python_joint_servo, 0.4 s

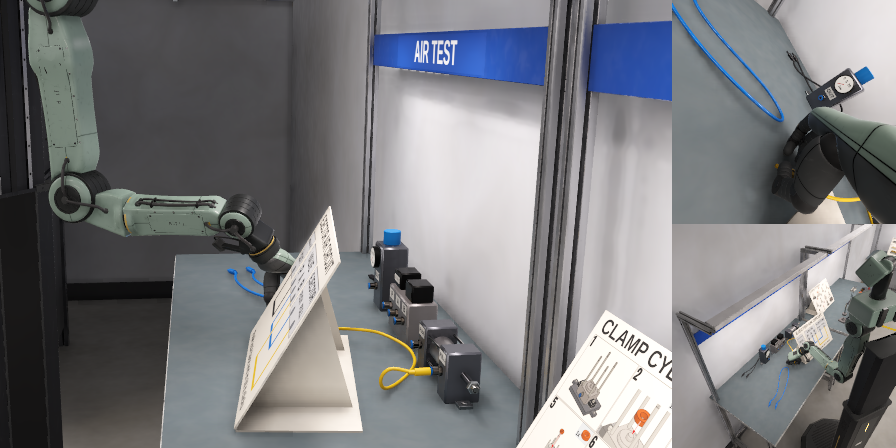R joints -10 -2 95 24 -66 -63, 509 153 4, 15 -12 -98, 43 90 -4, 2, tips 22 42 125, 23 76 131, 8 51 87, -13 49 79. Torso joints 830. Base. Camera 1204 -1321 565, -37 91 -21, 92 38 3
arm.servo_j([-0.167, -0.036, 1.663, 0.427, -1.159, -1.100])
arm.gripper.move(0.002)
arm.move_thumb(0.022, 0.042, 0.125)
arm.move_index(0.023, 0.076, 0.131)
arm.move_middle(0.008, 0.051, 0.087)
arm.move_ring(-0.013, 0.049, 0.079)
torso.move(0.830)
base.move(0.000, 0.000, 0.000)

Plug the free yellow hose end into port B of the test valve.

arm.servo_j([-0.166, -0.033, 1.651, 0.425, -1.159, -1.102])
arm.gripper.move(0.016)
arm.move_thumb(0.022, 0.030, 0.130)
arm.move_index(0.023, 0.079, 0.130)
arm.move_middle(0.008, 0.053, 0.090)
arm.move_ring(-0.013, 0.049, 0.080)
